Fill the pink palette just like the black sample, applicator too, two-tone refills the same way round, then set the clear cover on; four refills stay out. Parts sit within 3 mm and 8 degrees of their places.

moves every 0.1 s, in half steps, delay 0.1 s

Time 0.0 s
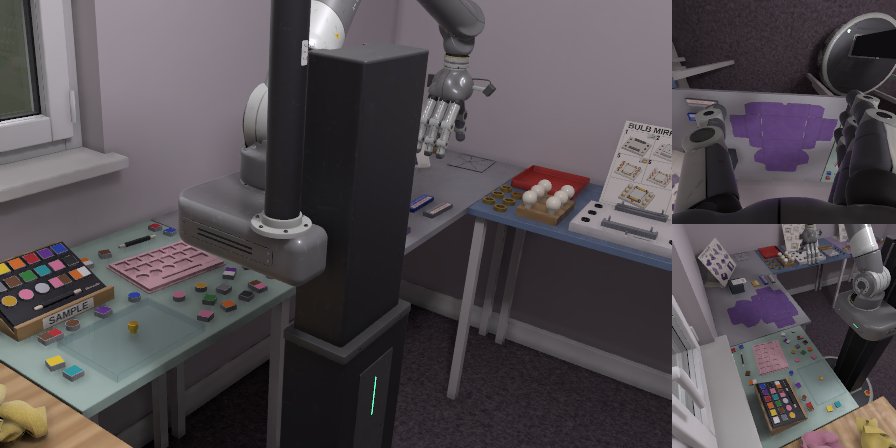C523 R577607647500600500445500417152t500408676i530590678m500590678r470590678e514498582

hold
Ri500503499r500503499
Ri500513494r500513494
Ri500520490r500520490
Ri500527483r500527483
Ri500521485r500521485
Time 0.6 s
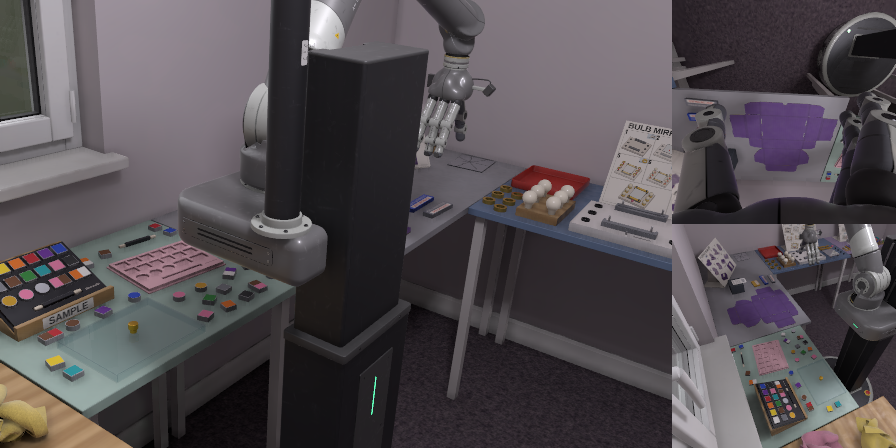C523 R577607647500600500445500417152t500408676i530606671m500590678r470606671e514498582

Ri500513490r500513490
Ri500507494r500507494
hold
Rt500501500i500501499m500499500r500501499
R498500499t500509500m500491500
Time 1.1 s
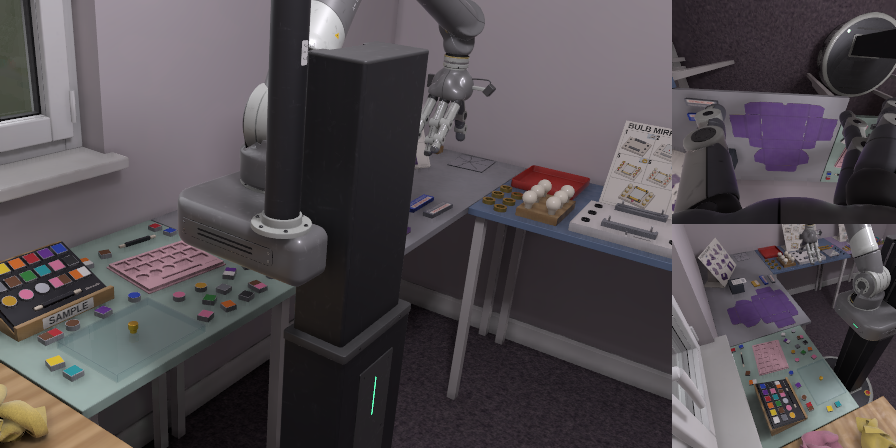C523 R577607647500600500445500417152t500407676i530625657m500590678r470625657e514498582

R496500500t500512500m500488500
R496500500t500511499m500489499
Rt500509499m500490499
Rt500507500m500489500
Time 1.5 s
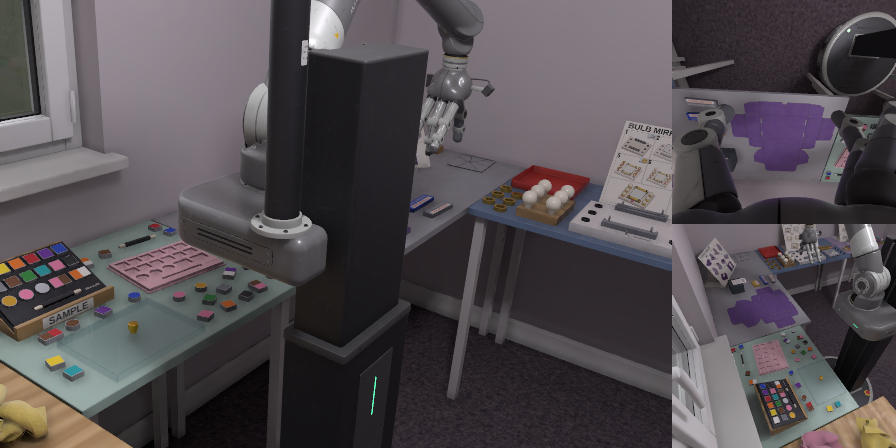C523 R577607647500600500445500417133t500420676i530625657m500576678r470625657e514498582

Rt500507500m500488500
Rt500507500m500488500
Rt500507500m500488500 B499500500
Rt500508500m500488500 B491500500
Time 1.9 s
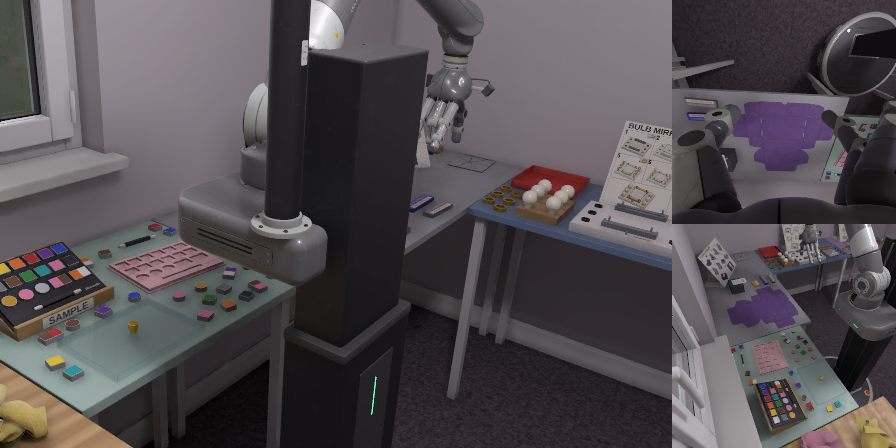C523 R577607647500600500445500417110t500428676i530625657m500562678r470625657e514498582

Rt500508499m500488500 B476500500
Rt500509499m500488496 B461500499
Rt500509500m500488491 B452500499
Rt500510500m500487484 B452500499
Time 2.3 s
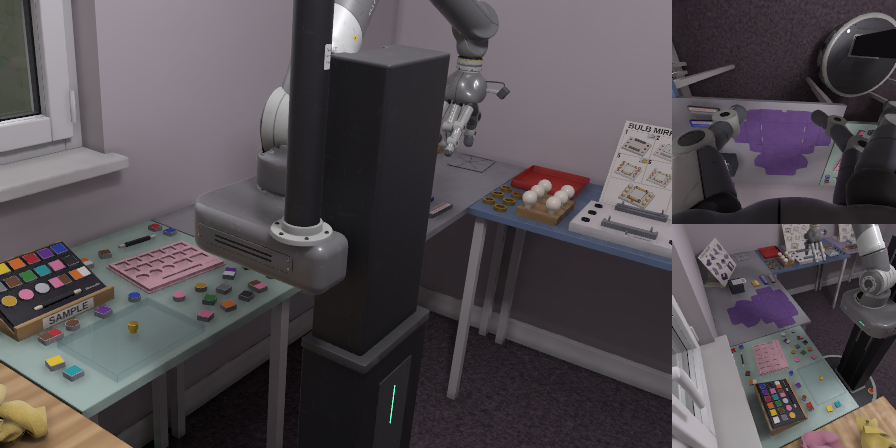C523 R587607640500600500444500417085t500437676i530625657m500546676r470625657e522498577

Rt500510500m500488486 B460500499
Rt500510500m500489492 B473500500
Rt500511493m500490497 B488500500
Rt500512488m500494499
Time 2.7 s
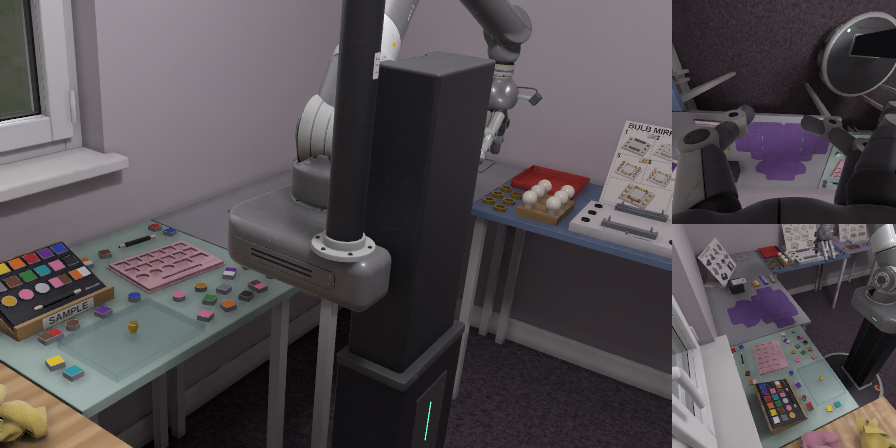C523 R600607632500600500444500417058t500449676i530625657m500530660r470625657e537498567

Rt500512485m500496500
Rt500512488m500498500
Rt500509493
Rt500507497
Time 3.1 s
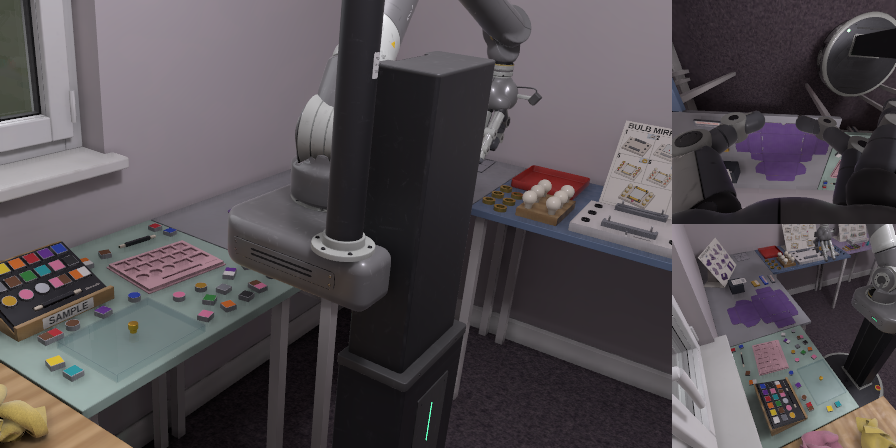C523 R600607632500600500444500417036t500465659i530625657m500525660r470625657e537498567

Rt500506500
Rt500505501
Rt500500499i500498502m500495498r500498502
Rt500502500i500499500m500499500r500499500
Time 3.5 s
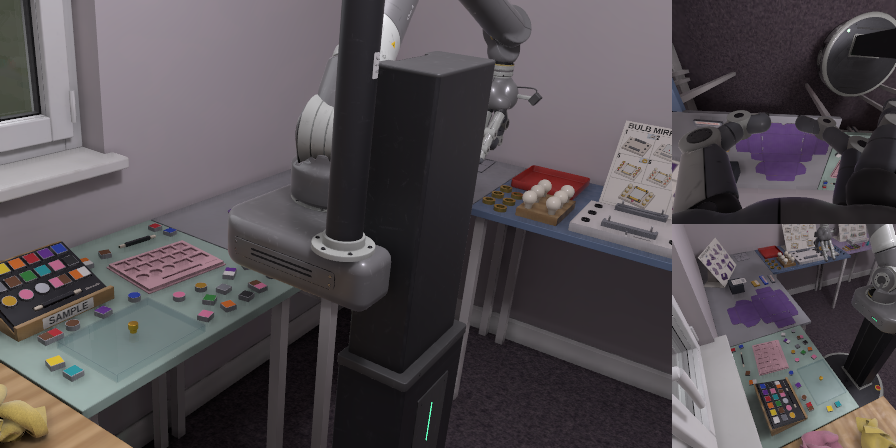C523 R600607632500600500444500417029t500472658i530625657m500524660r470625657e537498567

R496500500t500502499i500498501m500496499r500498501
R487498499500498500500t500502501i500501499m500502501r500501499
R471496498500492500500
R443494497502480501500
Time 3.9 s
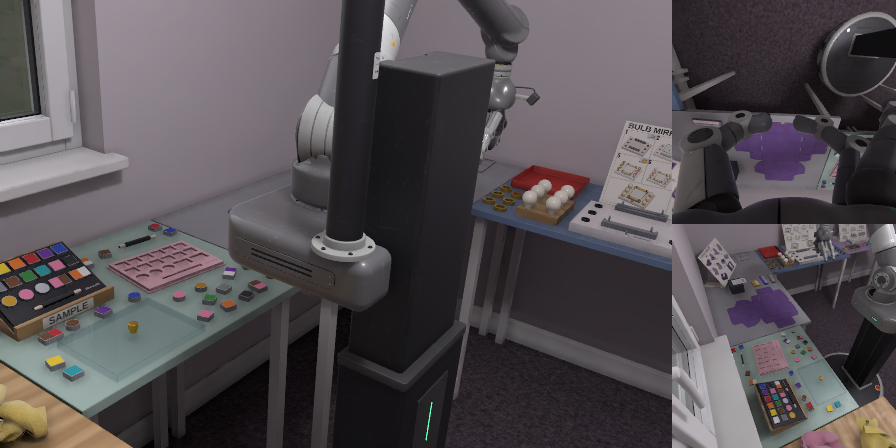C523 R599607632500600500445500417025t500473658i530623658m500522659r470623658e536497567

R419494494501466503500
R403494493498456503500
R398496493498448503500
R397498495500444504500
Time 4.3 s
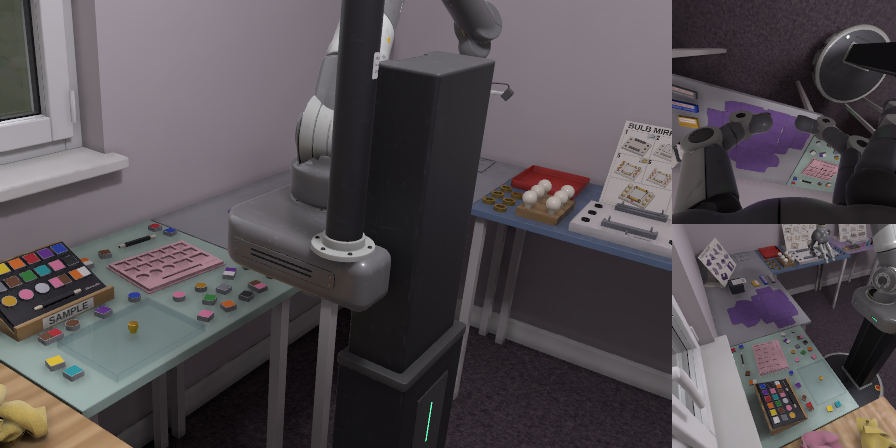C523 R579606631498600500471499404027t500474658i530625657m500524660r470625657e530491561

R398500493499442506500
R398500493497440505500e483482475
R397500495497438505500
R397502495497438505500
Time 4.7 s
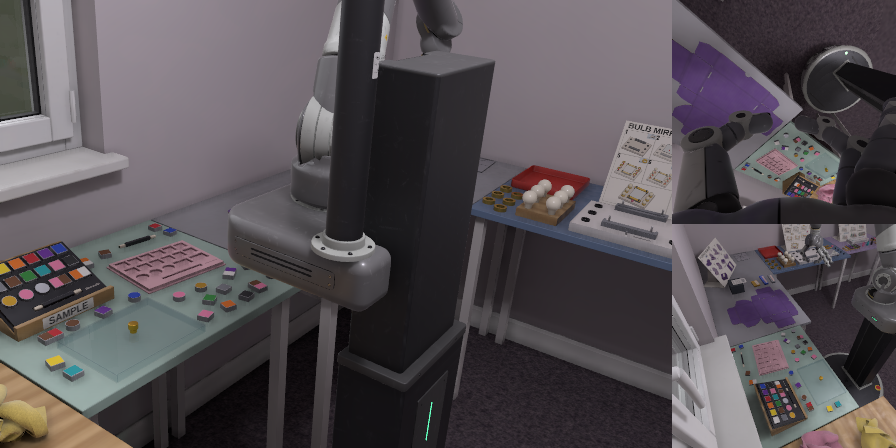C523 R557606629496600498516498401027t500474658i530625657m500524660r470624657e524486555

R395504493497438505500
R397502495497438505500
R398502493495438504500
R397502495496438502500
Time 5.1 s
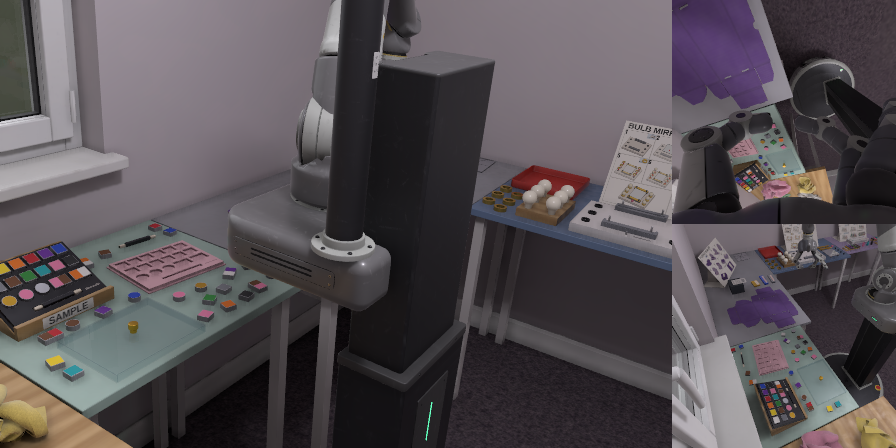C523 R534606628495600493561497421027t500474658i530625657m500524660r470624657e519484552

R397504495496438502500
R395504493494438501500
R397504495494438501500e482504510
R396504496494438501500e481506512
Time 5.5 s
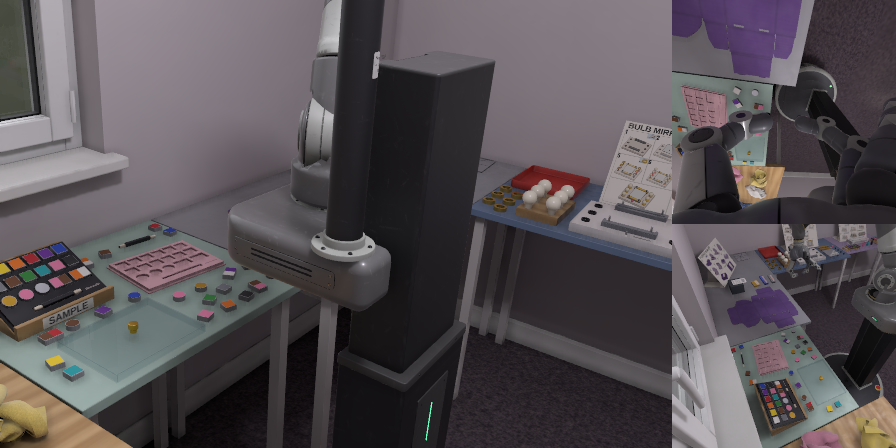C523 R511607626499599488591496458027t500474658i530625657m500524660r470624657e513484552

R397506495496440500500e477508514
R394506492496440500500
R395506493496442500500
R395508493496444500500
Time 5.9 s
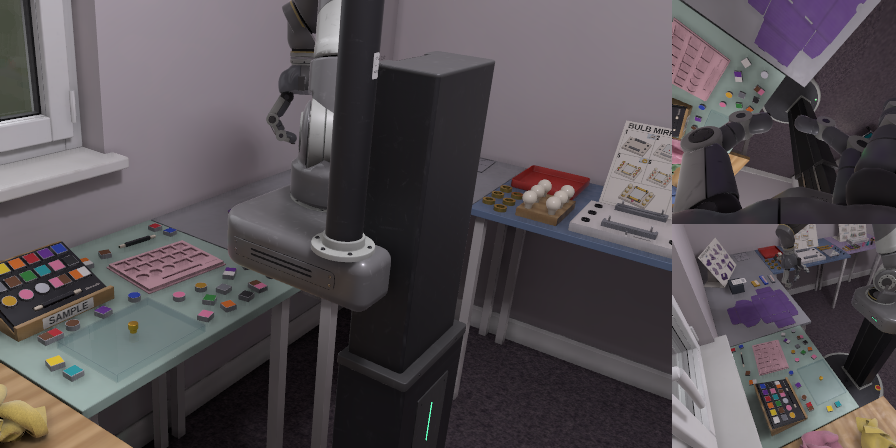C523 R488608625506599486600495504027t500474658i530624657m500524660r470624657e508485555

R398508493497448501500
R404508492498456499500
R416508495498464499500
R438508497498478499500
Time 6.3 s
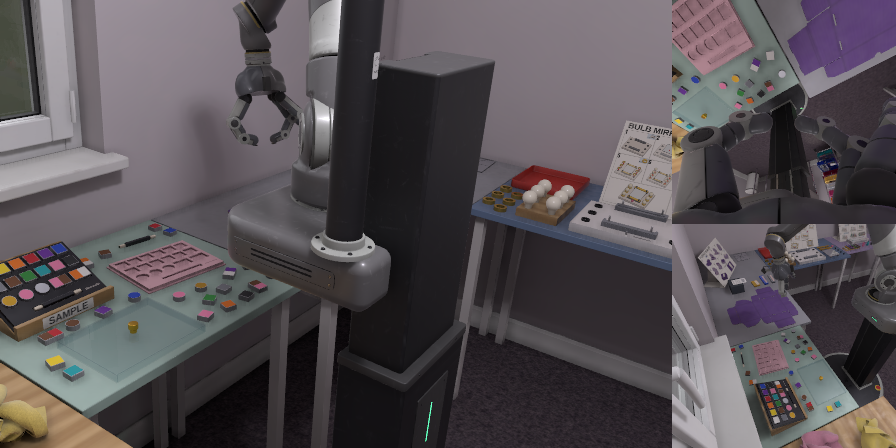C523 R466610624513598487591494541027t500474658i530624657m500524660r470624657e500488559

R463506498500492500500
hold
R497500498
hold
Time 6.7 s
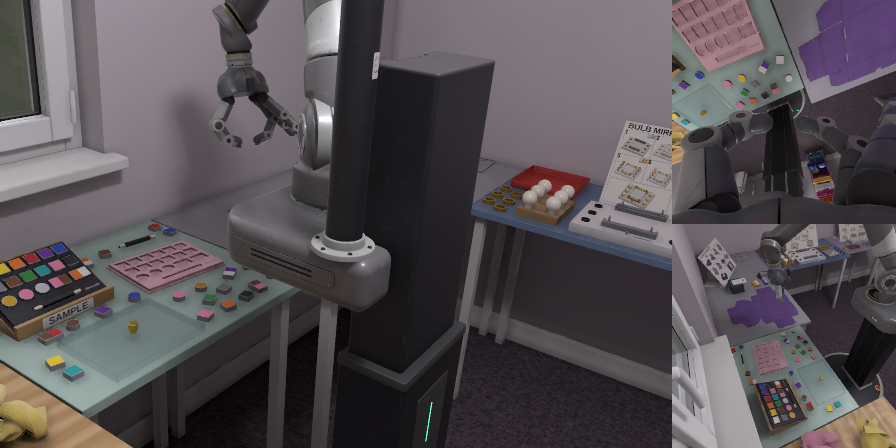C523 R460611623514598488588494547027t500474658i530624657m500524660r470624657e496490562

hold
hold
R502506501e505508503
R502518501e505518503
R500528500e502530501
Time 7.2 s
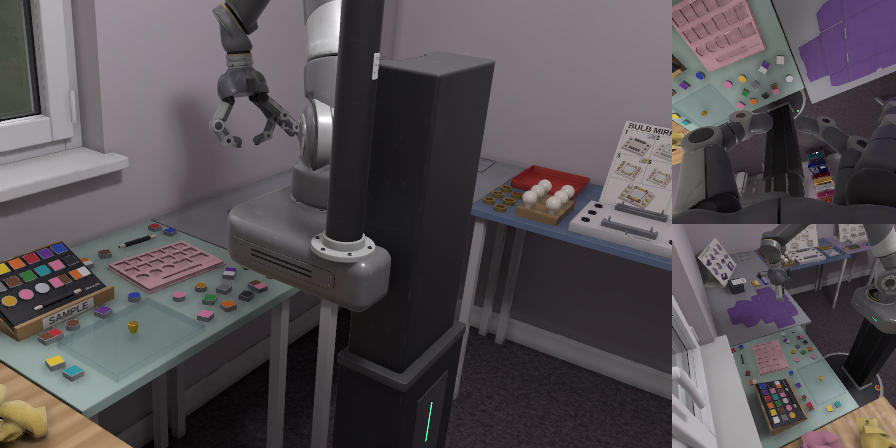C523 R460611623513598488588494547027t500474658i530624657m500524660r470624657e496491562

R498538499e500538500
R500546500e501544503
R500552500e500544504
R500548500e499542502
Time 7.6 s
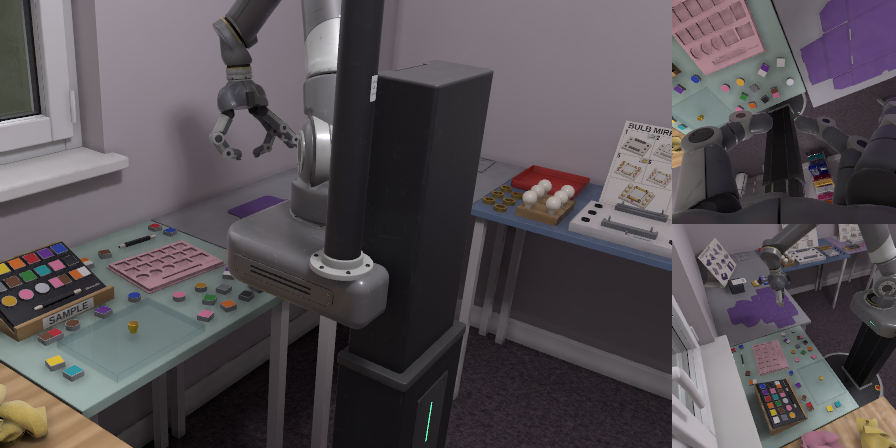C523 R460620623513598488588494547027t500474658i530624657m500524660r470624657e496499563

R500540500e500540500
R500538500e501538498
R500540500e500540500
R500538500e501540498
